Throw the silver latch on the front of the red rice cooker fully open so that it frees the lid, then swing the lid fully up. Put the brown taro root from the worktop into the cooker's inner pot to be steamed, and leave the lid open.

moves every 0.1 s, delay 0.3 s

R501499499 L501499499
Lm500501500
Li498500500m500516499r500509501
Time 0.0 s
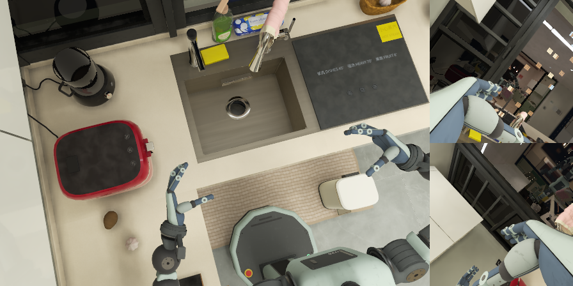C580 R593670276407487465466492594081t513490603i518589604m503590605r489590602e705712249 L499692262577496563563511424081t513510603i518411604m503411605r489410602e479743159

Li496500500m500537488r500536496
R502500498 Li496500500m501547468r502554473
Li497500500m502536463r502544457
Lm501516473r502521462
Lm501504488
Lm500501494
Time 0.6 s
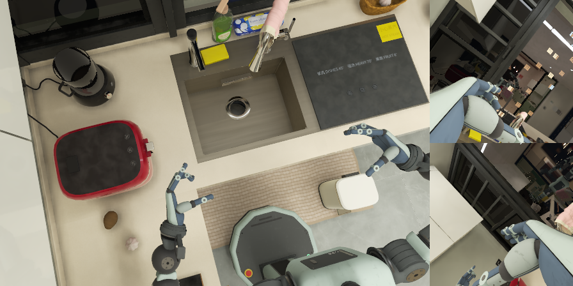C580 R593670276407487465466493594081t513490603i518589604m503590605r489590602e705712249 L499692262577496563564511424065t513510603i514411604m504455585r490457588e479743159

Lm500500496r500499495
L503505505498500502500t500497501i500503501m500500497
L505513514496501505500t500495501i500504501
L504520520493502509500t500496501
L501524522490502512500t500495501i500507501
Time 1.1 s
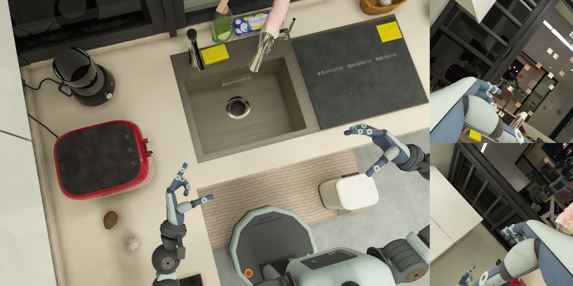C580 R593670276407487465466493594081t513490603i518589604m503590605r489590602e705712249 L499692262577496564563511424061t513511603i513411604m505463563r491466557e479743159

L497526520489502514500t500499500i500501500
L495524515490502515500
L493523512490501516500
L491522510490501516500
L490521508491502515500
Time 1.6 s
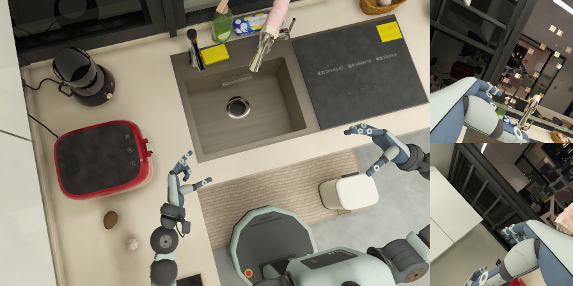C580 R593670277407487465466493594081t513490603i518589604m503590605r489590602e705712249 L499706273577522559558511419052t513505605i513418605m505463562r491466555e479737164

L489521508491501515500
L488521507490501516500
L488520505490501516500
L488520504491501516500
L487520504491501516500
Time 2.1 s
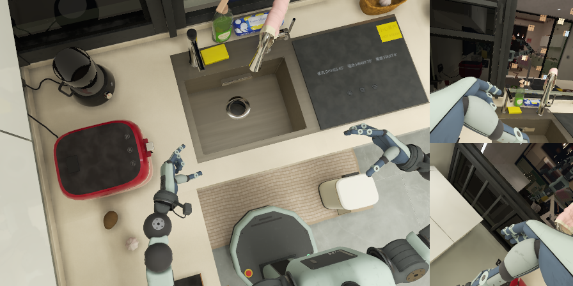C580 R593670276407487465466493594081t513490603i518589604m503590605r489590602e705712249 L492720279567554550552513416053t513505604i513416605m505463562r491466555e479729171

L487520504491502516500
L487520504491502516500
L487520505491501516500
L488520505491501516500
L488520504491501516500
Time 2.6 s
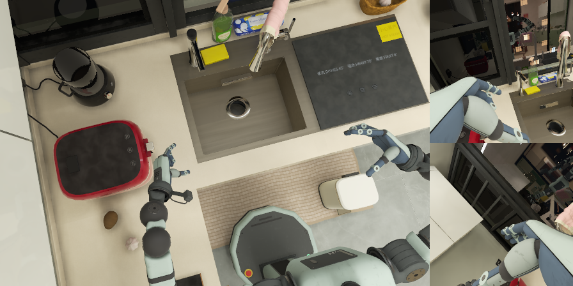C580 R593670276407487465466493594081t513490603i518589604m503590605r489590602e705712249 L484732281548580537545513412053t513505604i513416605m505463562r491466555e480722178

L488521504491501516500
L488521504491501515500
L488521505491501515500
L488521505491502516500
L488521504491502516500
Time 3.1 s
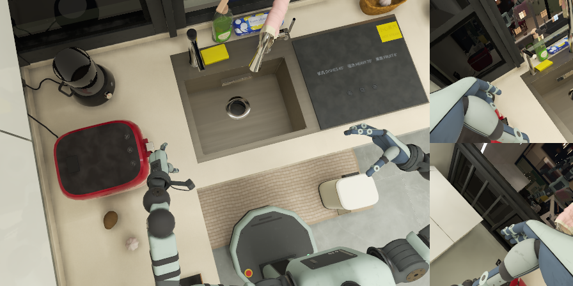C580 R593670276407487465466493594081t513490603i518589604m503590605r489590602e705712249 L476745284522595520539511409053t513505604i513416605m505463562r491466555e483716185

L488521504492501516500
L488522504492501516500
L488522504491501515500
L488520504491501515500e506500520
L490518504493501513500e504503518
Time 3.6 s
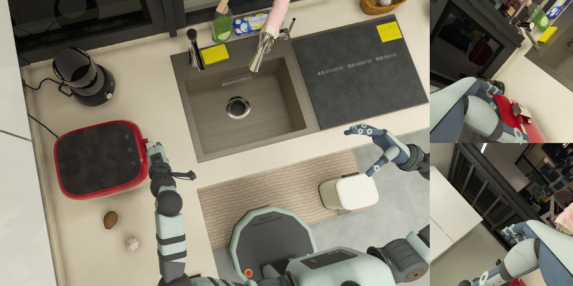C580 R593670276407487465466493594081t513490603i518589604m503590605r489590602e705712249 L467757286492600504534506406053t513505604i513416605m505463562r491466555e486712193

L492516503494501511500
L494511501495501508500
L496507500497501506500
hold
L500501499500500501500
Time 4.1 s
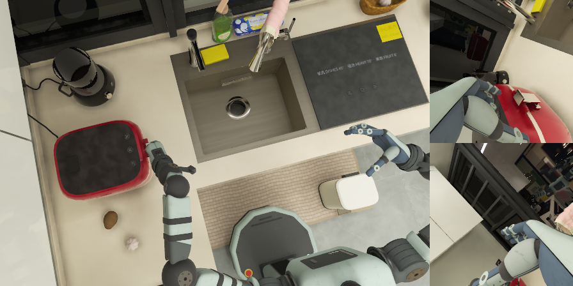C580 R593670277407487465466493594081t513490603i518589604m503590605r489590602e705712249 L461767288470595491531501405053t513505604i513416605m505463562r491466555e488712202

hold
hold
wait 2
L502498499
L502498498
L502498498
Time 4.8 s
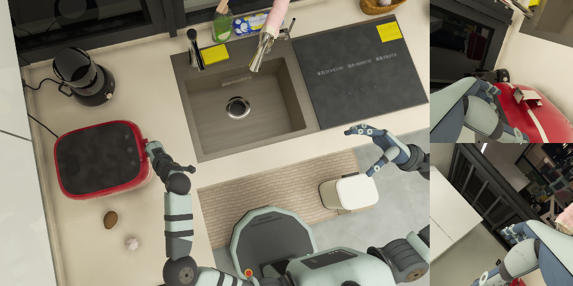C580 R593670276407487465466493594081t513490603i518589604m503590605r489590602e705712249 L459769288464593489531500405053t513505604i513416605m505463562r491466555e489713204

hold
hold
L500501499
L495507498
L490514497
L487518497500499500500
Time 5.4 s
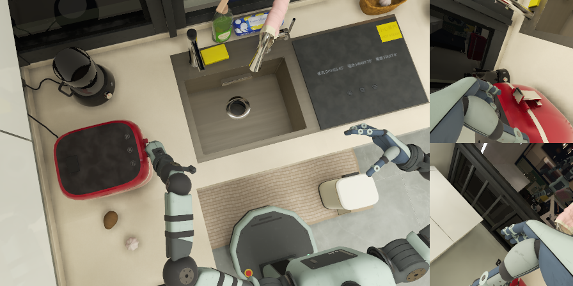C580 R593670276407487465466493594081t513490603i518589604m503590605r489590602e705712249 L460769288465593489531500405053t513505604i513416605m505463562r491466555e489712203

L486519497
L488518498
L492518498
L497514498
L501510499
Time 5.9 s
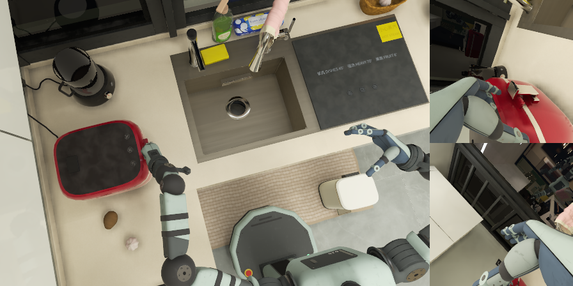C580 R593670276407487465466493594081t513490603i518589604m503590605r489590602e705712249 L454776287465593488532500405053t513505604i513416605m505463562r491466555e487716204

L507506500500503500500
L511505501500506500500
L512505501500509502500i502500501
L512505502499512505500
L514506503497514508500i505503502
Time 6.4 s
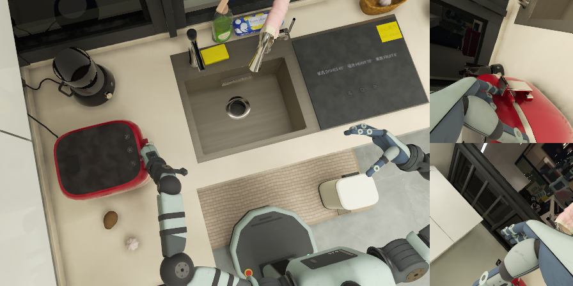C580 R593670276407487465466493594081t513490603i518589604m503590605r489590602e705712249 L452784287464593489530500405053t513505604i511416605m505463562r491466555e486719203

L515506504496515511500i505503502
L512507502496513513500i507504502
L506506500498510514500e498505498
L505506498499507515500
R499499496 L507508498499503516500
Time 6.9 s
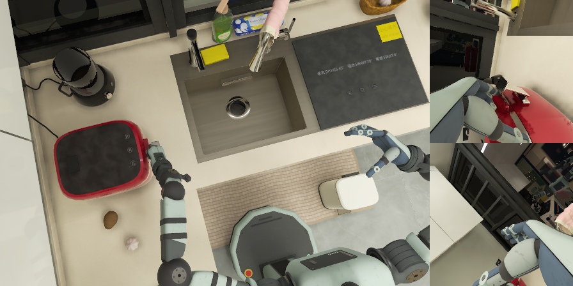C580 R593670276407487466466493594081t513490603i518589604m503590605r489590602e705713249 L456786288452587495511501401053t513505604i512415605m505463562r491466555e485720201

R501499498 L509509500499499517500i501497499
L511509502499497517500i500496499
L510510502499495517500i500495498
L509509502499494516500
L508509502499494515500i499496498e517513536
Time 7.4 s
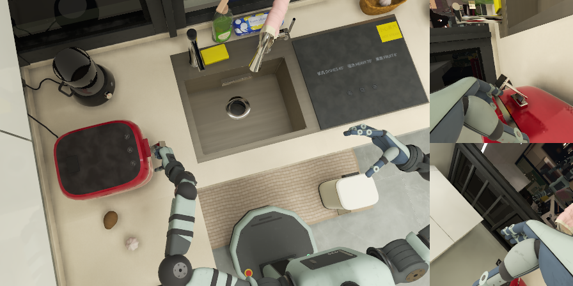C580 R592670276407487465466492594081t513490603i518589604m503590605r489590602e705712249 L459790289428569499502500400051t513505604i515420607m505463562r491466555e486721204

R500499497 L508509501499494514500i499496498
L507508501498495512500i498495497
L505507501498496510500i498495497
L504505500499497507500i498495496
L503504499500499504500i499494496
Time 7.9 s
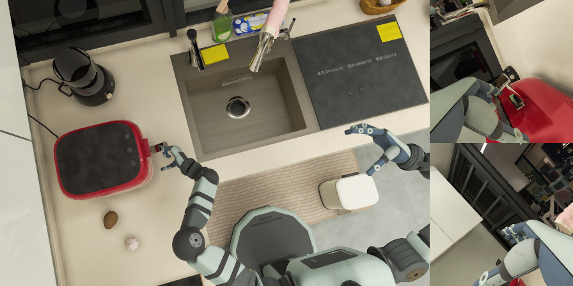C580 R593670277407487465466493594081t513490603i518589604m503590605r489590602e705712249 L463795290411545489512500401052t513505604i514418606m505463562r491466555e494725221

L502503499i501494496
L501501500499500500500
Li503495500
R500500500 Li503497501
Li503499501
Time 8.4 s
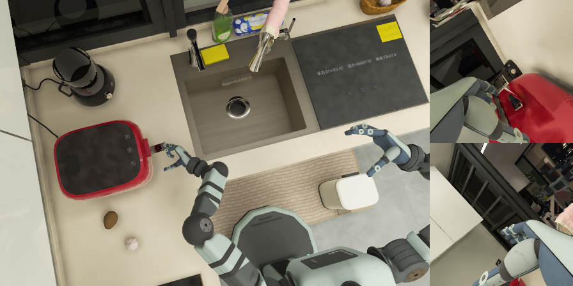C580 R593670276407487465466493594081t513490603i518589604m503590605r489590602e705712249 L465797290407534485516501401054t513505604i510414603m505463562r491466555e499731229

L498499499500499500500i504500501
L492494499503497503500i504501501
L485489500506495505500i503502501
L477491502507494506500i500503501
L474496502507495505500i499503501
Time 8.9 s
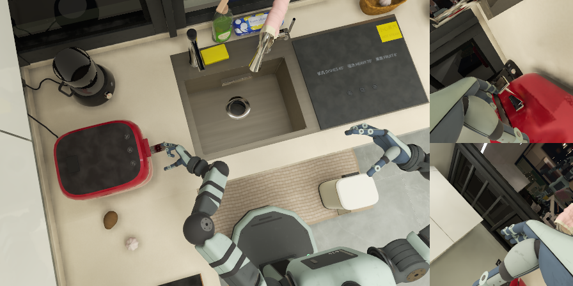C580 R593670276407487465466493594081t513490603i518589604m503590605r489590602e705712249 L465796291407534485517501401055t513505604i512412603m505463562r491466555e500731229

L478497500505497503500i498502501
L485496497503498502500
L493491497503500502500
L499486498504501502500
L500484498506501503500e495497494
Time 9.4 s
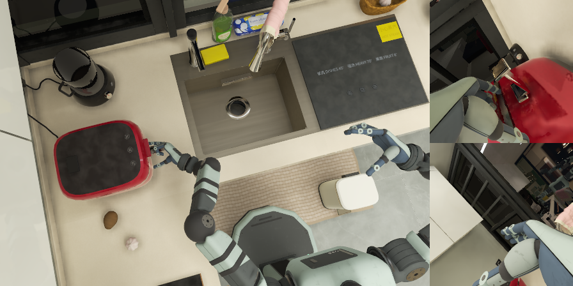C580 R593670277407487465466493594081t513490603i518589604m503590605r489590602e705712249 L454793292406528480525514404054t513505604i513415605m505463562r491466555e500733230

L499483498508502505500
L498481497508506505500
L497479497507509504500
L496478496505511504500i497500499
L494476495504512504500
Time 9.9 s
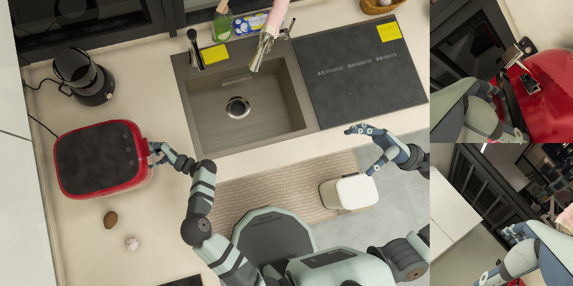C580 R593670277407487465466493594081t513490603i518589604m503590605r489590602e705712249 L451787292404524484522523405053t513505604i514416606m505463562r491466555e498731227

L492470495504512504500
L489465494503512504500i496499499
L486459492501511503500
L482453491500508502500
L478451490499505501500i496498499
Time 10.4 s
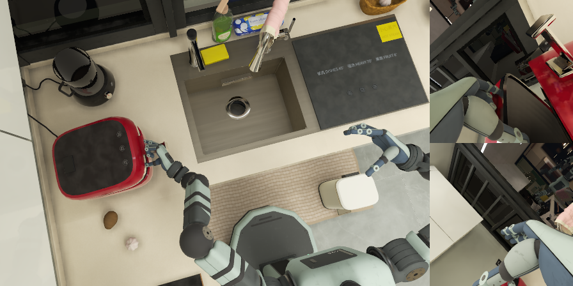C580 R593670276407487465466493594081t513490603i518589604m503590605r489590602e705712249 L448774291402518506500533406053t513505604i514417605m505463562r491466555e501713223

L475452490498503501500
L469456489498502500500r501501501e509487493
L462460488497501500500e497494491
L456467486496500500500t496500500i499499500e488501492
L451473485496500499500t495500500i502500501e481507492
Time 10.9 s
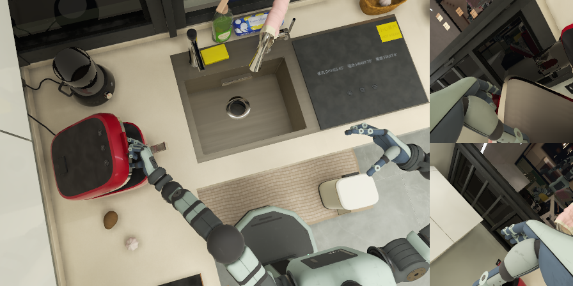C580 R593670277407487465466493594081t513490603i518589604m503590605r489590602e705712249 L438749288403514520485531406053t513506604i513416605m505463562r491466555e518695223

L448479483496500499500t494500500r499500500e474514491
L449483483496500500500t494500500e470519490
L453487483497500500500
L459490485t496501499i501501500
L468494488499500500500
